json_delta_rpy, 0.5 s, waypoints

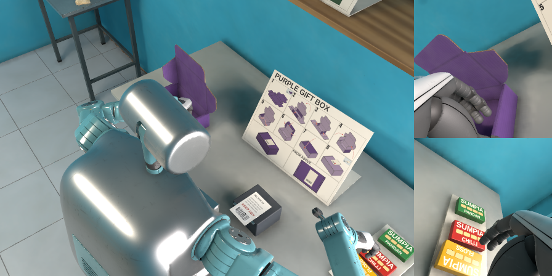R 425 -390 925, -1 0 -100, 84 -55 -1, 72, tips 15 4 124, 21 89 125, 4 92 125. L 424 305 965, 10 6 -99, -84 -53 -11, 30, tips 15 -24 125, 21 -69 126, 4 -70 125. Base. Camera -286 -540 2091, 47 48 -74, 71 -70 -1

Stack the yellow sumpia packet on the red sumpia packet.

{"right": {"position": {"x": 30.7, "y": -29.6, "z": -49.6}, "rotation": {"roll": 0.0, "pitch": -0.4, "yaw": 12.4}, "grip": 0.73, "thumb": {"thumb_x": -0.1, "thumb_y": 0.9, "thumb_z": 0.0}, "index": {"index_x": -0.1, "index_y": 0.3, "index_z": -0.1}, "middle": {"middle_x": 0.0, "middle_y": -2.6, "middle_z": 0.0}}, "left": {"position": {"x": 0.0, "y": -0.1, "z": -0.2}, "grip": 0.31, "thumb": {"thumb_x": -0.1, "thumb_y": -0.1, "thumb_z": -0.5}, "index": {"index_x": 0.0, "index_y": -0.4, "index_z": 0.0}, "middle": {"middle_x": 0.7, "middle_y": 0.2, "middle_z": 0.1}}}
